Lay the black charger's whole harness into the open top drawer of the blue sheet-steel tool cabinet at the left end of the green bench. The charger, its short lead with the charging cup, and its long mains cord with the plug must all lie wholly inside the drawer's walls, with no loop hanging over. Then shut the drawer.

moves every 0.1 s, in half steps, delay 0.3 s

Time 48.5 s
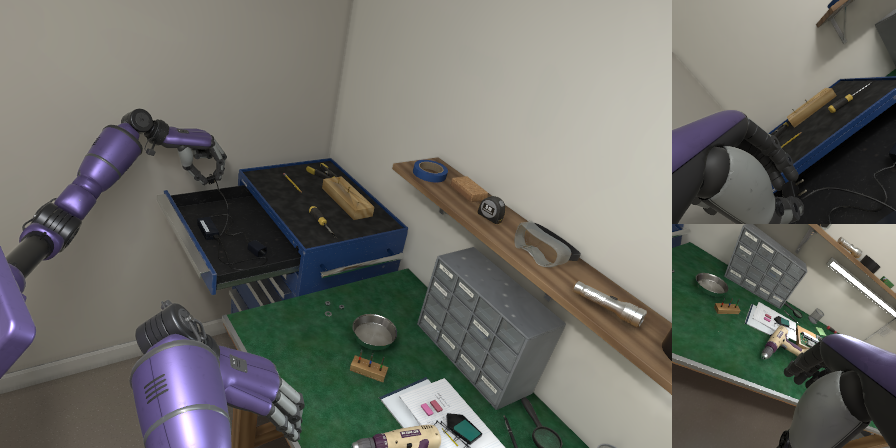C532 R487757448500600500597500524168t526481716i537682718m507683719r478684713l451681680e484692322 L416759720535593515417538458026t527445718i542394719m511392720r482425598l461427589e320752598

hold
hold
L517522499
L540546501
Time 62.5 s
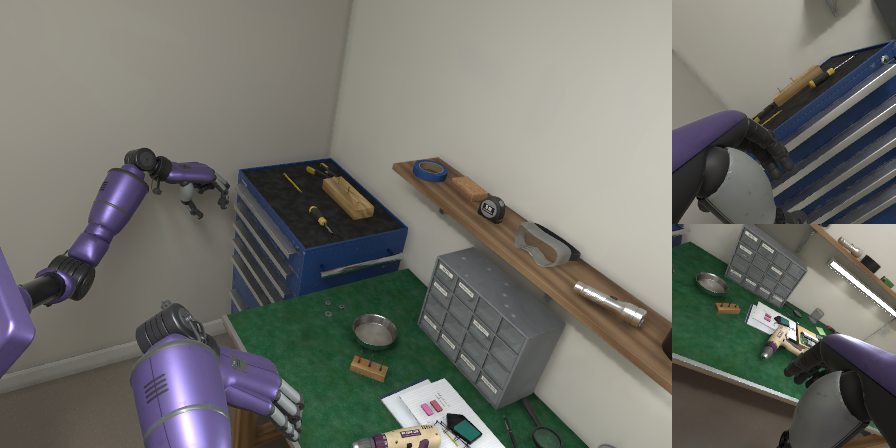C532 R487757448500600500597500524168t526481716i537682718m507683719r478684713l451681680e484692322 L419789710530593519420536452068t526465718i542371719m511371719r483430616l462432604e332789586

hold
hold
hold
hold
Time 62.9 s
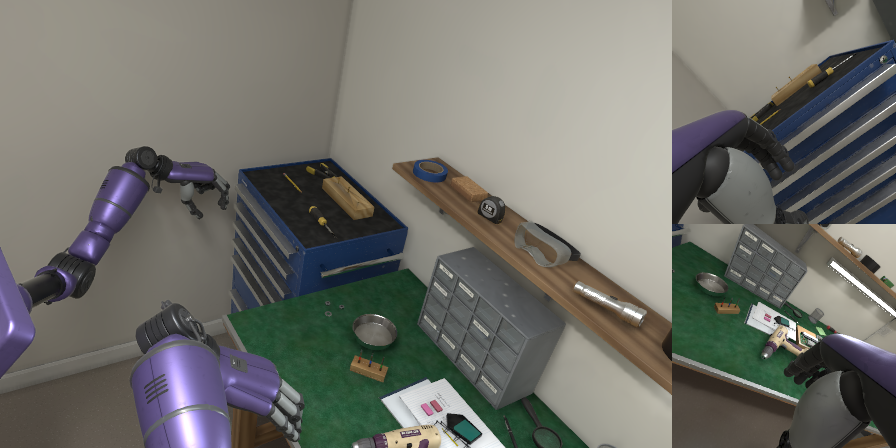C532 R487757448500600500597500524168t526481716i537682718m507683719r478684713l451681680e484692322 L419789710530594518419534452068t526465718i542371719m511371719r483430616l462432604e332787587

hold
hold
hold
hold
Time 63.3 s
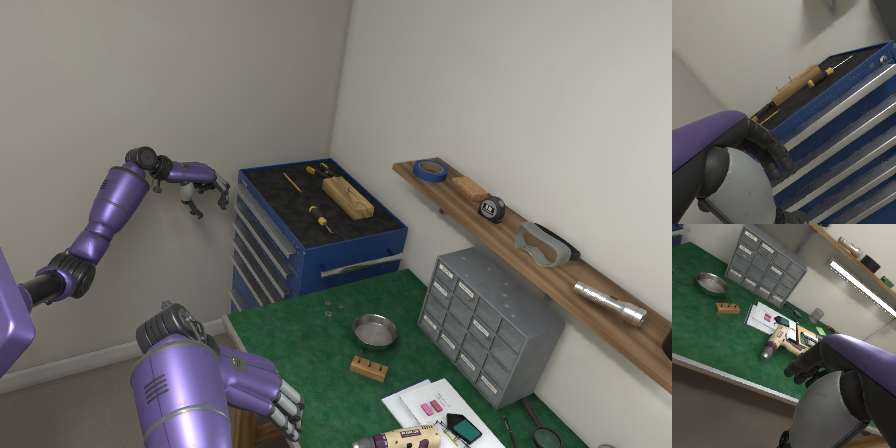C532 R487757448500600500597500524168t526481716i537682718m507683719r478684713l451681680e484692322 L419789710530594518419534452068t526465718i542371719m511371719r483430616l462432604e332787587

hold
hold
hold
hold
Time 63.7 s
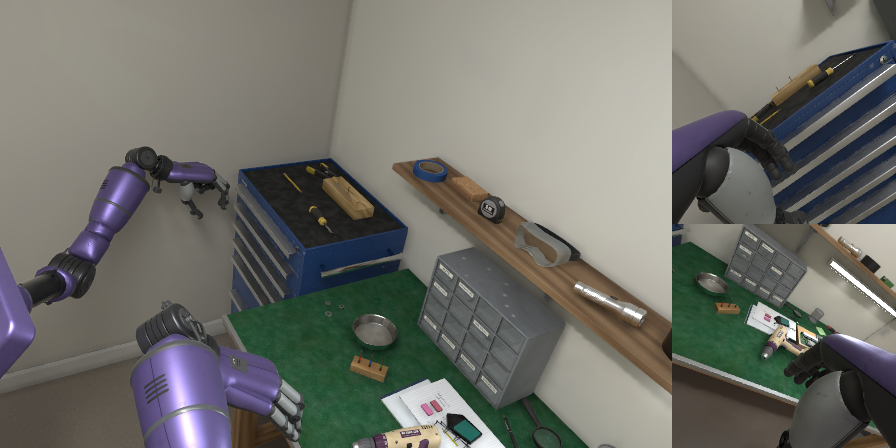C532 R487757448500600500597500524168t526481716i537682718m507683719r478684713l451681680e484692322 L419789710530594518419534452068t526465718i542371719m511371719r483430616l462432604e332787587

hold
hold
hold
hold
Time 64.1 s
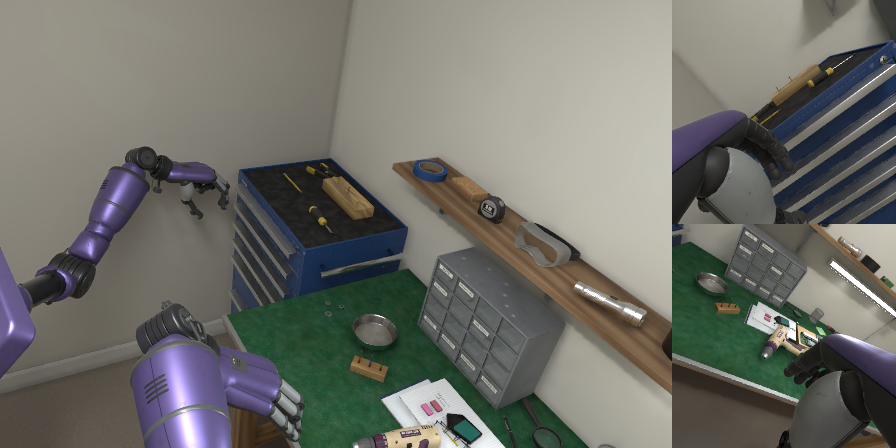C532 R487757448500600500597500524168t526481716i537682718m507683719r478684713l451681680e484692322 L419789710530594518419534452068t526465718i542371719m511371719r483430616l462432604e332787587

done
